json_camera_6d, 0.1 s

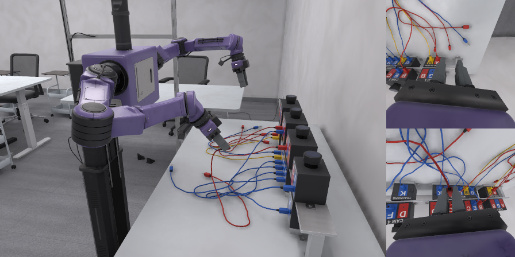R 109 59 1017, 62 67 41, -21 -36 91, 13. L 257 -225 1466, 27 93 23, 44 -33 83, 26. Base. Camera 1446, -1 -93 -37
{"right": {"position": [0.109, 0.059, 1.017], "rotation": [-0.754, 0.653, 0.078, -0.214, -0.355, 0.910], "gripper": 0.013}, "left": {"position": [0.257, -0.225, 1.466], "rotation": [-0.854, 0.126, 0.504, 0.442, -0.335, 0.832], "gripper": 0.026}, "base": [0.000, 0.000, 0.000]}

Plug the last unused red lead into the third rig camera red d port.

{"right": {"position": [0.180, 0.060, 0.985], "rotation": [-0.820, 0.532, 0.210, -0.006, -0.374, 0.927], "gripper": 0.000}, "left": {"position": [0.258, -0.225, 1.466], "rotation": [-0.855, 0.125, 0.504, 0.442, -0.334, 0.833], "gripper": 0.026}, "base": [0.000, 0.000, 0.000]}
